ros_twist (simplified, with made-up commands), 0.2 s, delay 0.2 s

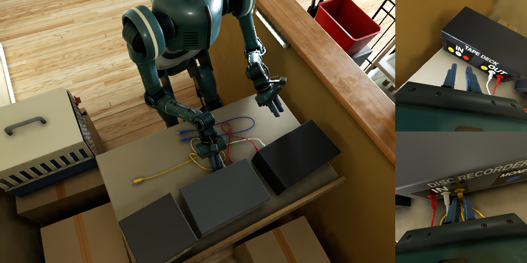R 504 -192 784, 62 -11 -77, -17 -99 0, 11. L 482 151 865, 74 19 -65, 25 -97 0, 22. Base. Camera 745 -549 1834, -35 33 -88, 60 80 6

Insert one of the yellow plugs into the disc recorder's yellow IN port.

right_twist: {linear: {x: 0.019, y: -0.002, z: 0.003}, angular: {x: -0.01, y: -0.05, z: 0.01}}
right_gripper: {position: 0.000}
left_twist: {linear: {x: 0.000, y: 0.000, z: 0.000}, angular: {x: 0.00, y: 0.00, z: 0.00}}
left_gripper: {position: 0.022}
cmd_vel: {linear: {x: 0.000, y: 0.000}, angular: {z: 0.00}}
